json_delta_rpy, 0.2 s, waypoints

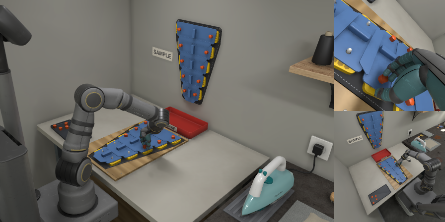R 438 31 46, 0 1 -100, 27 96 1, 25, tips 13 20 105, 18 58 105, 3 57 104. Base. Camera -379 -830 809, 66 60 -44, 69 -73 4

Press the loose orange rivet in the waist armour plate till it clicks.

{"arm": {"position": {"x": -1.1, "y": -1.7, "z": -17.0}, "rotation": {"roll": -0.7, "pitch": 0.0, "yaw": 0.0}, "grip": 0.32, "thumb": {"thumb_x": 0.2, "thumb_y": -0.2, "thumb_z": 0.0}, "index": {"index_x": 0.0, "index_y": 0.6, "index_z": 0.5}, "middle": {"middle_x": 0.0, "middle_y": -0.2, "middle_z": 1.0}}, "base": {"forward": -0.1, "left": 0.0, "turn_left": 0.0}}
